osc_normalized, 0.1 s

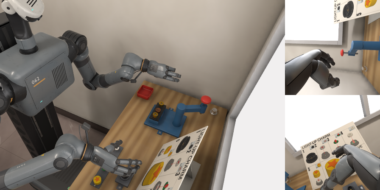R 557 -80 184, 39 80 -45, 91 -42 4, 96, tips 17 -13 122, 29 106 124, 6 107 125, -18 107 121. L 542 367 227, 58 66 -48, -81 39 -45, 43, tips 17 -18 124, 26 -77 125, 6 -78 124, -13 -41 66. Base. Camera 768 -454 932, -30 64 -71, 88 48 6

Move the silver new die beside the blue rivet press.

[0.000, 0.000, 0.000, 0.000, 0.000, 0.000, -1.00, 0.000, 0.000, 0.000, 0.000, 0.000, 0.000, 0.000, 0.000, 0.000, 0.000, 0.000, 0.000, 0.024, 0.024, -0.059, -0.202, 0.034, 0.009, 0.26, 0.001, -0.051, -0.008, 0.000, 0.025, -0.007, 0.000, 0.018, -0.008, 0.000, 0.000, -0.006, 0.000, 0.000, 0.000]
